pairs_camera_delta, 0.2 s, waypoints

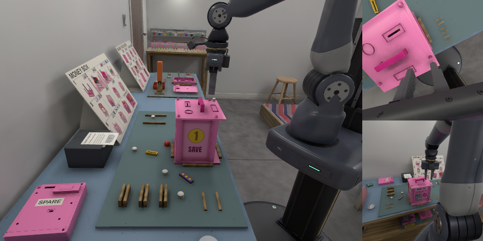R 104 -106 732, -4 90 43, 18 -42 89, 31. Base. Camera 443, 4 -90 -44

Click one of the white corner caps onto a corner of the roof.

position x=-30 y=+8 z=-38 rotation rx=+0.2 ry=-5.0 rz=-2.3 | base forward=+0 left=+0 turn_left=+0.0
